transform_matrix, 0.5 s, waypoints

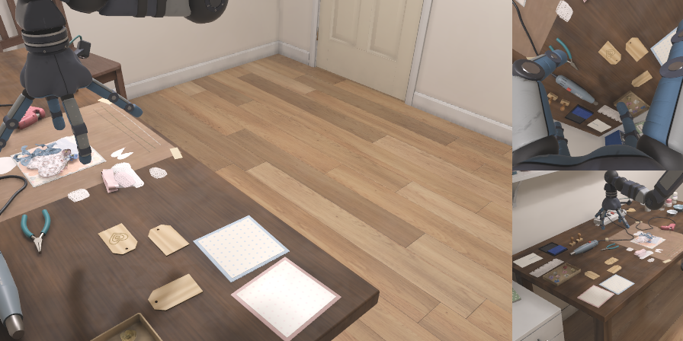R 453 -24 209, 0 1 -100, 9 100 1, 113, tips 0 -67 147, 115 0 129, 0 62 147, -115 0 129. Base. Camera 660 682 595, -54 -63 -56, -76 65 0
matrix: -0.996 0.089 0.000 0.453 0.089 0.996 0.006 -0.024 0.000 0.006 -1.000 0.209; gripper: 0.113; thumb: 0.000 -0.067 0.147; index: 0.115 0.000 0.129; middle: 0.000 0.062 0.147; ring: -0.115 0.000 0.129
base: 0.000 0.000 0.000

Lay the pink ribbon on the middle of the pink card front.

matrix: -0.996 0.092 0.001 0.408 0.092 0.996 0.004 -0.096 -0.001 0.004 -1.000 0.146; gripper: 0.080; thumb: 0.000 -0.053 0.147; index: 0.114 0.000 0.130; middle: 0.000 0.041 0.147; ring: -0.114 0.000 0.130
